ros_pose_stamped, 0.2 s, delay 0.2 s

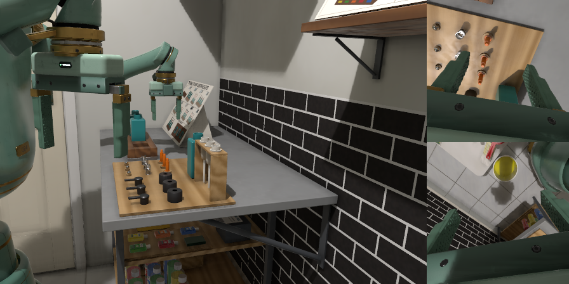R 385 -314 257, -1 -1 -100, -94 34 0, 110. L 447 416 176, 1 1 -100, 97 25 1, 74. Base. Camera 536 -784 375, 6 97 -23, 100 -6 3
right_pose: {position: {x: 0.3853, y: -0.3142, z: 0.2567}, orientation: {x: 0.573, y: -0.819, z: 0.001, w: 0.004}}
right_gripper: {position: 0.1100}
left_pose: {position: {x: 0.4467, y: 0.4165, z: 0.1760}, orientation: {x: 0.613, y: 0.790, z: 0.005, w: 0.002}}
left_gripper: {position: 0.0736}
base: {forward: 0.0000, left: 0.0000, turn_left: 0.000}

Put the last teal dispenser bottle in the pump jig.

right_pose: {position: {x: 0.3852, y: -0.3142, z: 0.2569}, orientation: {x: 0.573, y: -0.819, z: 0.000, w: 0.004}}
left_pose: {position: {x: 0.5054, y: 0.3348, z: 0.1778}, orientation: {x: 0.613, y: 0.790, z: 0.004, w: 0.006}}
